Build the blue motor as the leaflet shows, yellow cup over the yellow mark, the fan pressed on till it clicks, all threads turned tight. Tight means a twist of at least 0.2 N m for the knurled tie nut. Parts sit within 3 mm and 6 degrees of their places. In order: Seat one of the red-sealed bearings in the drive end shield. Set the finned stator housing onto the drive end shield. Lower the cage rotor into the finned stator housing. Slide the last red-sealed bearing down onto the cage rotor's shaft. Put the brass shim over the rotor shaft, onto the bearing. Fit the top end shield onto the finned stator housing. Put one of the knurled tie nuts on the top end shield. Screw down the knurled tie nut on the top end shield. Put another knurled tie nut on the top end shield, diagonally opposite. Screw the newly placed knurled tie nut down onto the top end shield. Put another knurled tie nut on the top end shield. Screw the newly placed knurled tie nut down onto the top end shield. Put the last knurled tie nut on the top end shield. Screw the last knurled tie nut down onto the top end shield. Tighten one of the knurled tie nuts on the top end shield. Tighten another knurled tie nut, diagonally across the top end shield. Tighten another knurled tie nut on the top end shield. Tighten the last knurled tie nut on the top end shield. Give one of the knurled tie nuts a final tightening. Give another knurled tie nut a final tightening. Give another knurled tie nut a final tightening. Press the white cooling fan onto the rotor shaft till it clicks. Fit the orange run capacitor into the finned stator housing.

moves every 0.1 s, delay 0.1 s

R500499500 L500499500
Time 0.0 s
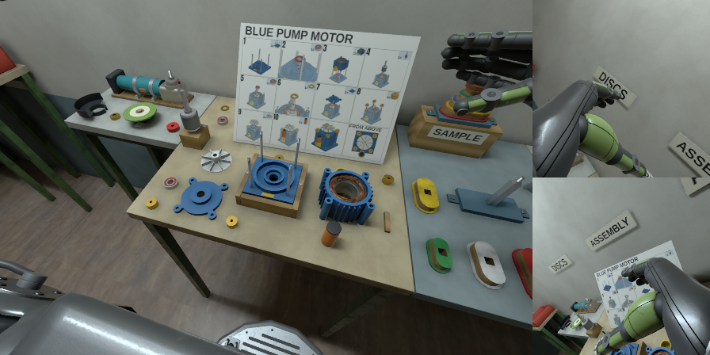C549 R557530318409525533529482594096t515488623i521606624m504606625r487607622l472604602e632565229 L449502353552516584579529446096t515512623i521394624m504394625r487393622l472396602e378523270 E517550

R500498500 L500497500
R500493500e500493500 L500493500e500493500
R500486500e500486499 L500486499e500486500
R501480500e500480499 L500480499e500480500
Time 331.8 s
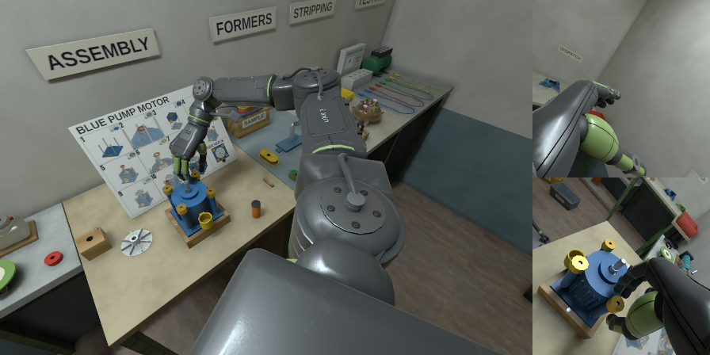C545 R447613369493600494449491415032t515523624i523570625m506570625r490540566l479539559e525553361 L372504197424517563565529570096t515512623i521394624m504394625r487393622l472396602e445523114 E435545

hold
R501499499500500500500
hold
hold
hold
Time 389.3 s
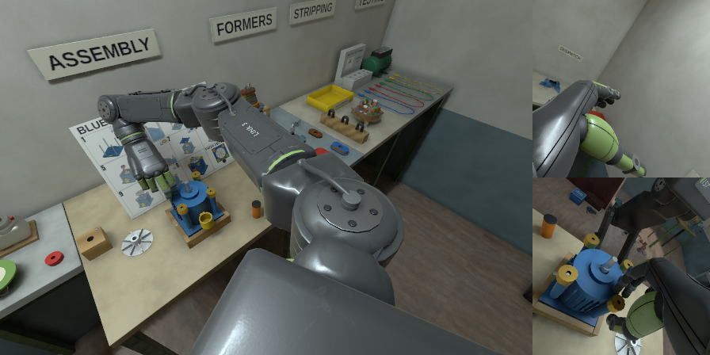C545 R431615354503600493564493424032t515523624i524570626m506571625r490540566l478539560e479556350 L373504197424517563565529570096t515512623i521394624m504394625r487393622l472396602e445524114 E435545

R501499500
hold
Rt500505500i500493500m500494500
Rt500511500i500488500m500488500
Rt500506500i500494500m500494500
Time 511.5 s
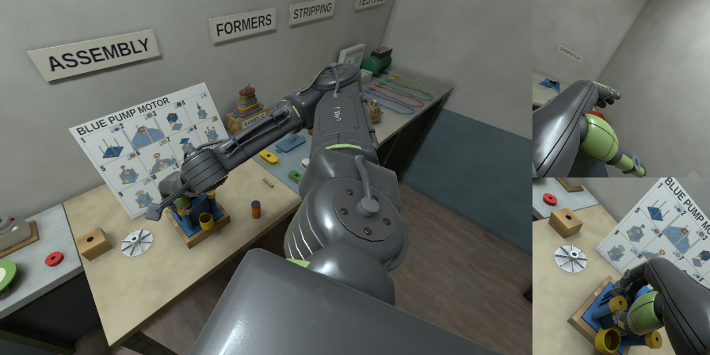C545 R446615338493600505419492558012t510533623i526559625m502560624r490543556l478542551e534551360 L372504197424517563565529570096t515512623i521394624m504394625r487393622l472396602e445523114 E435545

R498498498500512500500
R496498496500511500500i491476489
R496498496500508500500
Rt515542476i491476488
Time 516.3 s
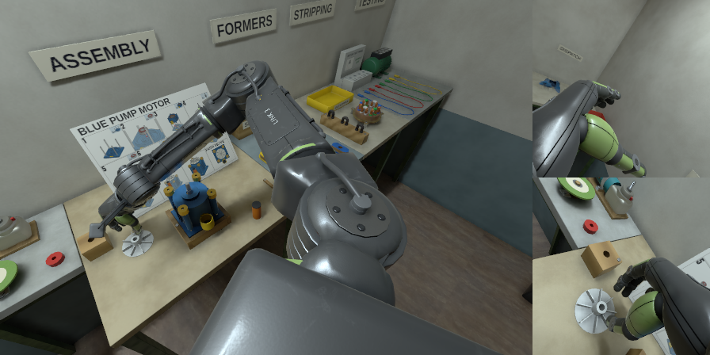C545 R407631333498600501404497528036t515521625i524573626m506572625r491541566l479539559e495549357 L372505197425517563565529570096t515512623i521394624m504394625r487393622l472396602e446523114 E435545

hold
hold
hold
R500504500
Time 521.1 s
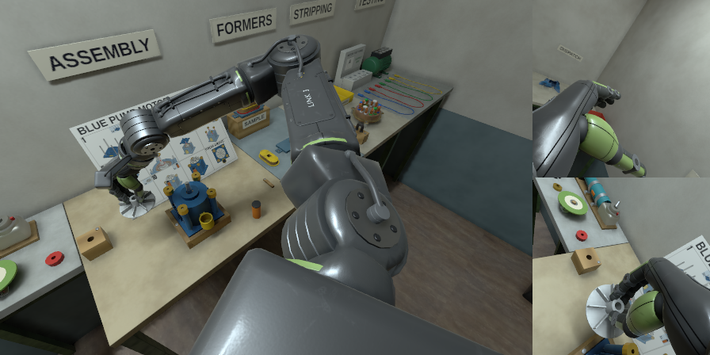C545 R421604340497600501402497520012t514529624i524554626m506557625r490543556l478541551e517539360 L373504197425517564565529570096t515512623i521394624m504394625r487393622l472396602e445524114 E435545

R551476524500493500500
R544486521500493499500
R534498516500495499500
R520508510500497499500
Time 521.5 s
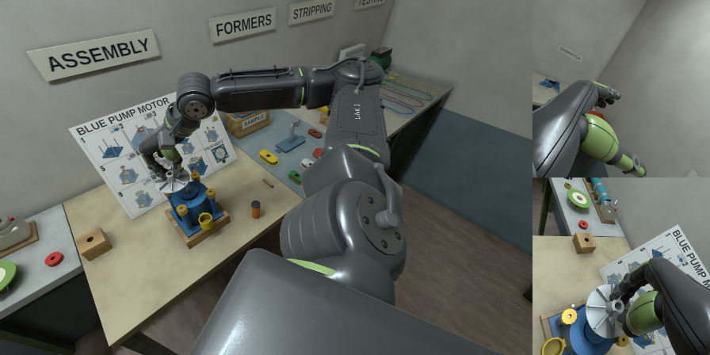C545 R442595351497600501401497510012t514529624i524554626m506557625r490543556l478541551e542549358 L372504197425516563565529570096t515512623i521394624m504394625r487393622l472396602e445523114 E435545

R509512505
R502509502
hold
hold
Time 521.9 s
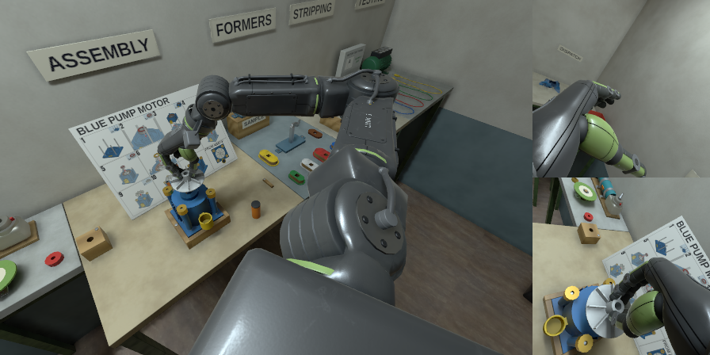C545 R447599354498600501400498507012t514529624i524554626m506557625r490543556l478541551e548552356 L372504197424517563565529570096t515512623i521394624m504394625r487393622l472396602e445523114 E435545

hold
R500500499499500500500t504520493i496487494
R499501498
R498502498498500501500
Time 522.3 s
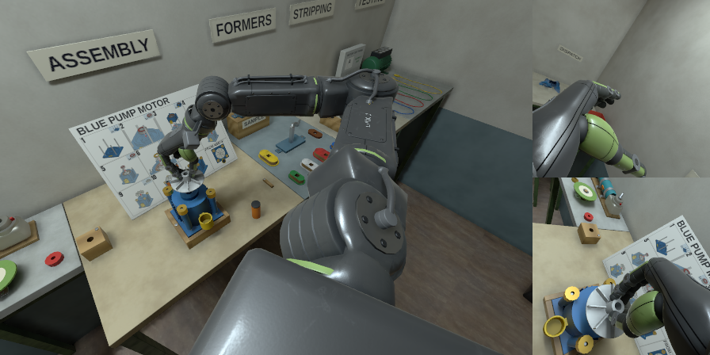C545 R447599354498600500400498507012t514528624i523554626m506557625r490543556l478541551e548552356 L372504197424517563565529570096t515512623i521394624m504394625r487393622l472396602e445523114 E435545

R497504498
R498507499499500501500m500493497
R499508499
R500507500
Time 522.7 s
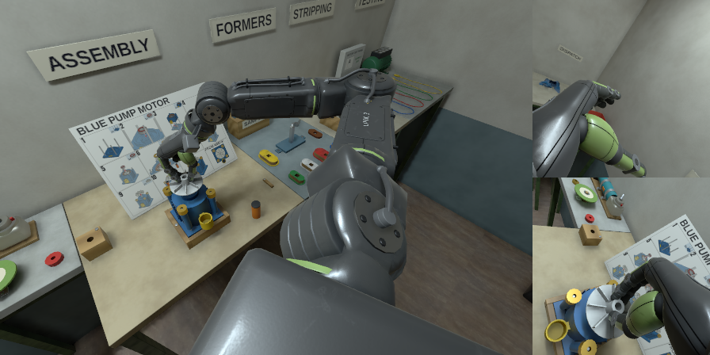C545 R446602353496600498400497507012t515528624i523555626m506557625r490543556l478541551e547552356 L372504197424517563565529570096t515512623i521394624m504394625r487393622l472396602e445523114 E435545

R501504500
R501501500
hold
Rt502514496i499490496m500496498r499501499
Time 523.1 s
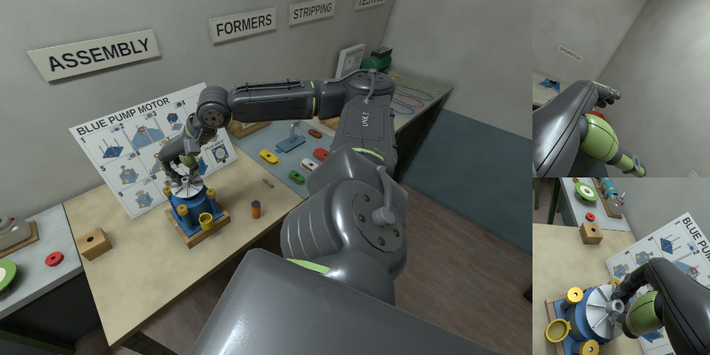C545 R446603353496600498400497507012t515528624i523555626m507557625r490543556l478541551e547552356 L372504197424517563565529570096t515512623i521394624m504394625r487393622l472396602e445523114 E435545

hold
R501500499
R501501499
R500503499
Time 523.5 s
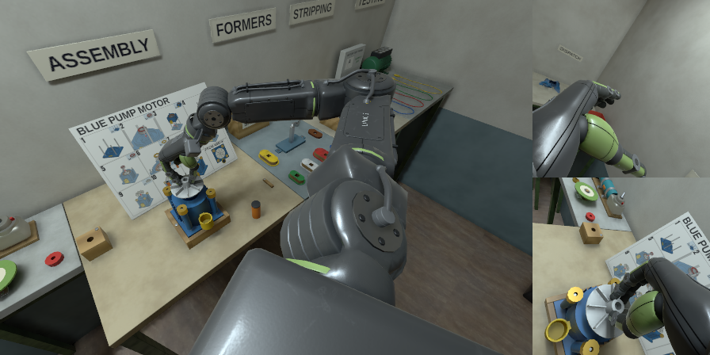C545 R446604353496600498400497507013t514529624i524555626m507558625r489543556l478541551e547552356 L372504197424517563565529570096t515512623i521394624m504394625r487393622l472396602e445523114 E435545

R500505500
R501507500
R501509500
R501509500
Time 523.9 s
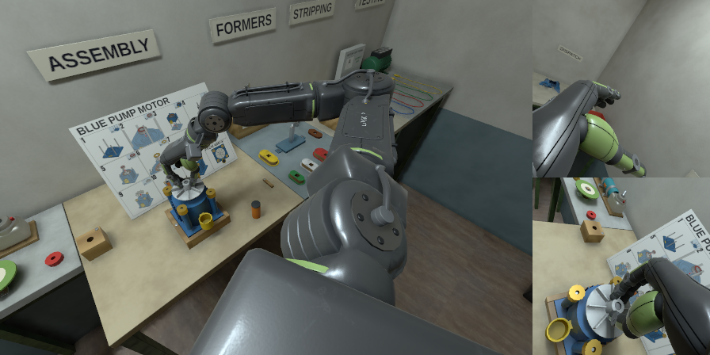C545 R446606353496600498400496507013t514528624i524555626m507558625r489543556l478541551e547552356 L372504197424517563565529570096t515512623i521394624m504394625r487393622l472396602e445523114 E435545

R502511500t503515496i497489496
R502514501t504518495m499495498
R502516501t503520494m499492496
R503517501t503521494m499492497
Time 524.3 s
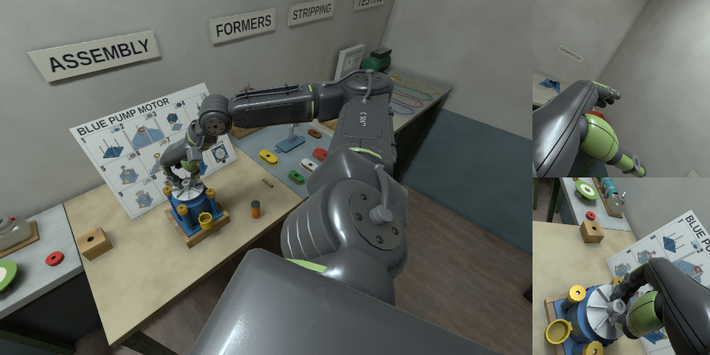C545 R445607354495600499400495507012t514528624i523553625m506557624r489543556l478541551e546552357 L372504197424516563565529570096t515512623i521394624m504394625r487393622l472396602e444523115 E435545

R503516502
R503514502
R503509502
R503503502
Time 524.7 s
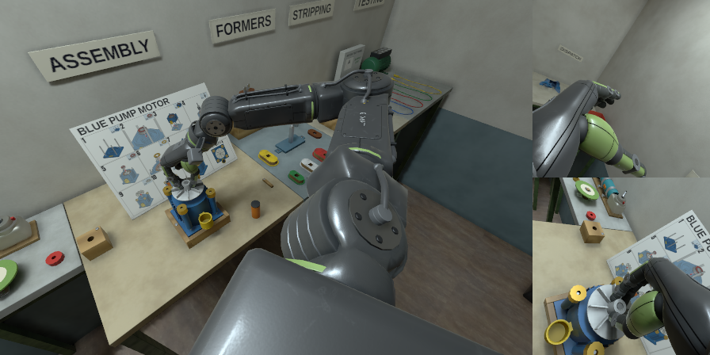C545 R445608354495600499400495507012t514528624i523553625m506556623r489543556l478541551e546552357 L372504197424516563565529570096t515512623i521394624m504394625r487393622l472396602e445524115 E435545

R503498502
R502494502
R502494501
Rt502519494i497487494m500490495
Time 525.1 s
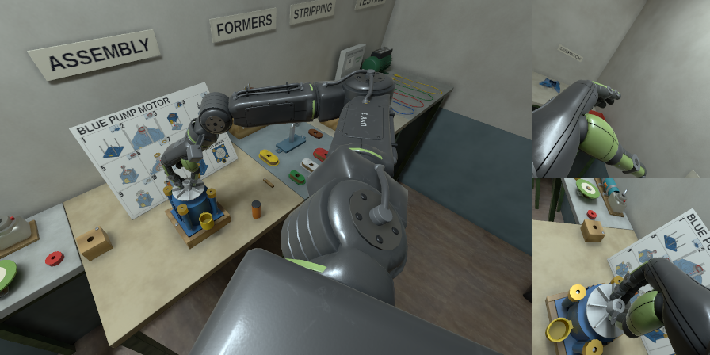C545 R446607353497600498400497507012t515529624i524555626m506557625r489543556l478541551e547552356 L372504197424517563565529570096t515512623i521394624m504394625r487393622l472396602e445523114 E435545

hold
R501495500
Rt501514496i498490496m500492497
Rt500505499i499497499m500497499
Rt500499500i500501500m500501500
Rt500497500i499503500m500503500
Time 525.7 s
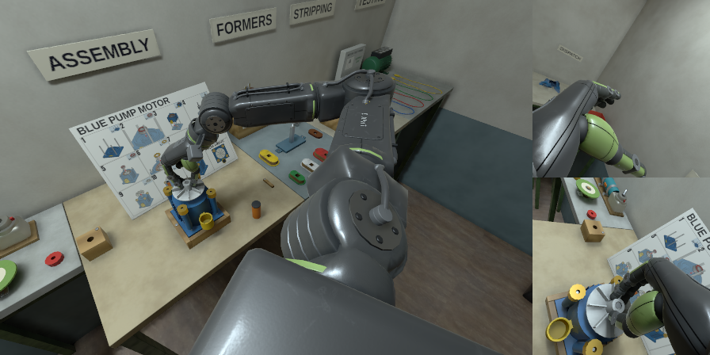C545 R446607353497600498400497507013t515529624i524555626m506558625r489543556l478541551e548552356 L372504197424517563565529570096t515512623i521394624m504394625r487393622l472396602e445523114 E435545

Rt500495500i500505500m500505500
Rt500488500i501517499m500514500r500498504l500499504
Rt500493500i500518498r500499503l500499503
Rt500498500i499513499m500508500r500498506l501498506
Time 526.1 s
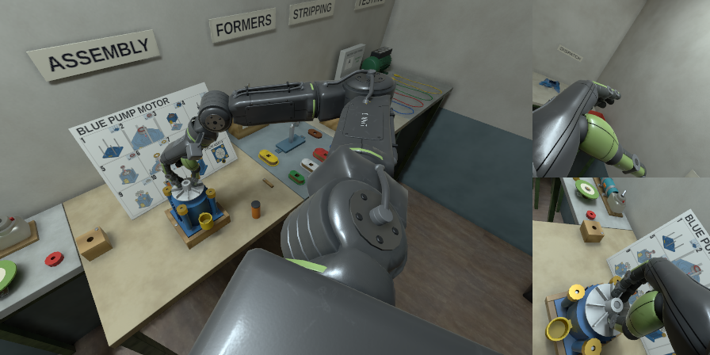C545 R446606353496600498400497507025t515523624i524563626m506564625r489543556l478541551e547552356 L372504197424516563565529570096t515512623i521394624m504394625r487393622l472396602e445523114 E435545

Ri499502500r500499503l500500503
Rr500500502l500500503
Rr501498503l500500502
R501496500i500498500r501498503
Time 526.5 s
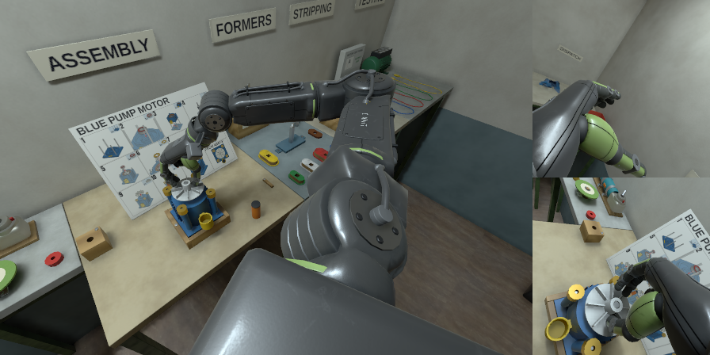C545 R446606353496600498400497507037t515521624i524574625m506573625r490541562l478540556e547552356 L372504197424517563565529570096t515512623i521394624m504394625r487393622l472396602e445523114 E435545

R501493500i500499500r500499503
R501491499r500501502l501499502
R500491499
hold
